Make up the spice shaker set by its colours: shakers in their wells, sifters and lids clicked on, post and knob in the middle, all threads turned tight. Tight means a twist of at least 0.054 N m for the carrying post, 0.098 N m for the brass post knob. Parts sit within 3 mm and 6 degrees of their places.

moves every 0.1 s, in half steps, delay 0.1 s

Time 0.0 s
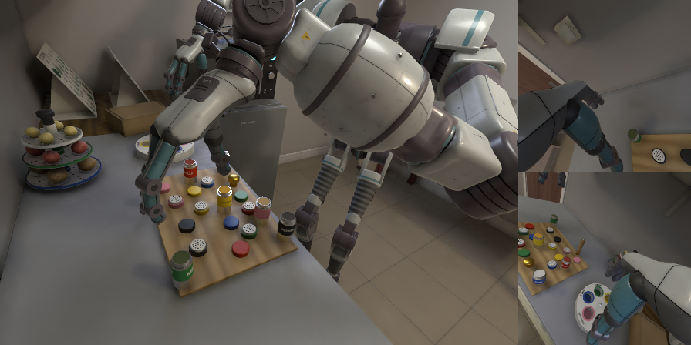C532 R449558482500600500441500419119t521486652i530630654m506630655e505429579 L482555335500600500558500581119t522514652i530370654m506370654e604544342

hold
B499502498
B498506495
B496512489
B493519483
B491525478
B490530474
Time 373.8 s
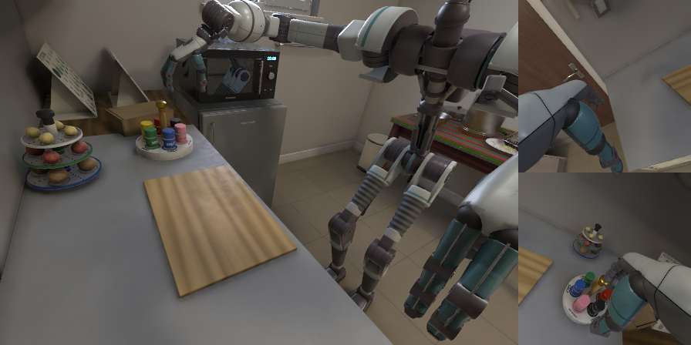C532 R443559488500600500406500467090t521503653i530613655m506613654e530509595 L564555301500600500578500562119t522514652i530370654m506370654e692541308

hold
hold
hold
hold
hold
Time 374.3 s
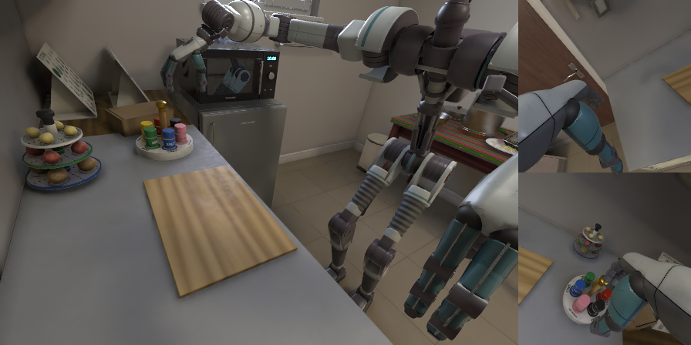C532 R443559488500600500406500467090t521503653i530613655m506613654e530509595 L564555301500600500578500562119t522514652i530370654m506370654e692541308

hold
hold
hold
hold
hold
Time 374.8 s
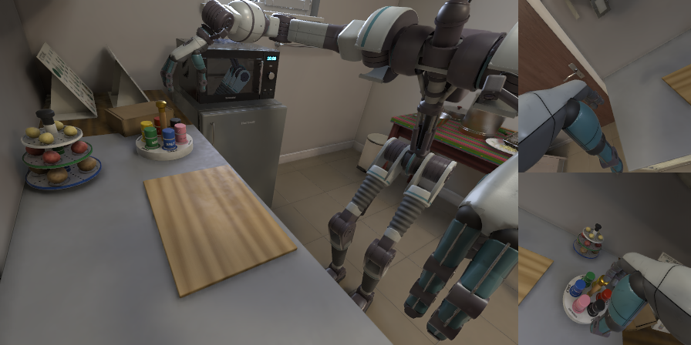C532 R443559488500600500406500467090t521503653i530613655m506613654e530509595 L564555301500600500578500562119t522514652i530370654m506370654e692541308

done
